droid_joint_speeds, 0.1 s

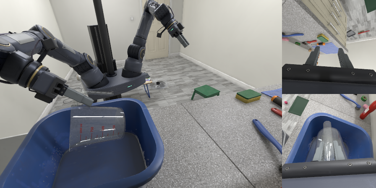R joints 19 47 12 37 18 87 69, 652 -278 219, 25 69 -68, 94 -1 33, 22. L joints -61 -13 -44 114 -66 60 72, 443 325 254, 59 32 -74, -55 83 -8, 48. Torso joints 490. Camera 1020 -298 423, -76 41 -51, 51 86 -7

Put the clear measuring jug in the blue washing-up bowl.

[-0.42, -0.10, -0.31, 0.11, -0.53, -0.12, 0.14, 1.00, 0.00, 0.00, 0.00, 0.00, 0.00, 0.00, 0.00, 0.56, 0.000]
